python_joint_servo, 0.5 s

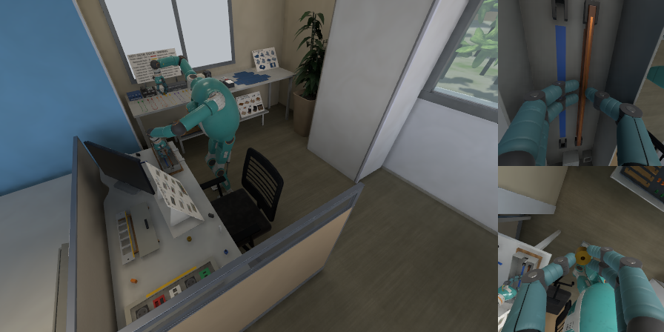R joints 103 117 -75 128 -65 96 5, 279 -397 1100, 0 -1 -100, -86 -50 1, 14, tips 0 -15 145, 12 17 146, -12 15 146. L joints 82 31 -85 74 -89 77 -119, 460 68 773, -18 0 -98, -98 -4 18, 9, tips 0 15 144, 12 -11 145, -12 -11 145. Torso joints 475. Base. Camera 538 1574 1815, -37 -65 -66, -86 51 -3
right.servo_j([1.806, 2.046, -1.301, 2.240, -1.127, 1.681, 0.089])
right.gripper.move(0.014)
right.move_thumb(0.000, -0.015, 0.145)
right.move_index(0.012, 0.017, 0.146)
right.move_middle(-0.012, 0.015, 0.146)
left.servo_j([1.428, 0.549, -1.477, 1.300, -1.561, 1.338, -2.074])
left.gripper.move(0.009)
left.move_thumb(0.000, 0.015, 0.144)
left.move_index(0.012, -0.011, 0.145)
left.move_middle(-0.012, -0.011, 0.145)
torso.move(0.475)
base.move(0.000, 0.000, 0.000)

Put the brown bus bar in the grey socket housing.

right.gripper.move(0.000)
right.move_thumb(0.000, -0.004, 0.140)
right.move_index(0.012, 0.007, 0.143)
right.move_middle(-0.012, 0.009, 0.143)
left.servo_j([1.431, 0.546, -1.475, 1.287, -1.560, 1.339, -2.082])
left.gripper.move(0.019)
left.move_thumb(0.000, 0.020, 0.147)
left.move_index(0.012, -0.017, 0.147)
left.move_middle(-0.012, -0.017, 0.147)
